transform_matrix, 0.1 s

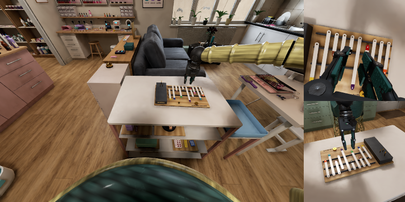R 852 -80 138, 32 2 -95, 7 -100 1, 30. Camera 129 20 577, 69 18 -70, 26 -97 0
matrix: 0.945 0.071 0.319 0.852 0.069 -0.997 0.017 -0.080 0.319 0.006 -0.948 0.138; gripper: 0.030

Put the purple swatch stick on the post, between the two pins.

matrix: 0.926 0.183 0.330 0.862 0.174 -0.983 0.058 -0.086 0.335 0.003 -0.942 0.134
